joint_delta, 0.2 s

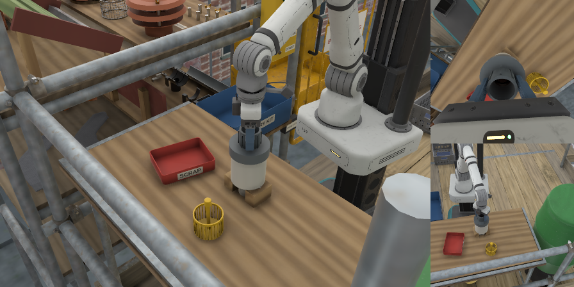R joints -16 18 95 0 68 51, 551 144 211, -2 0 -100, 57 82 -1, 61. Torso joints 407. Camera 1071 851 866, -40 -68 -61, -86 52 -1

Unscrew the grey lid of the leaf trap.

R498499500496501303490
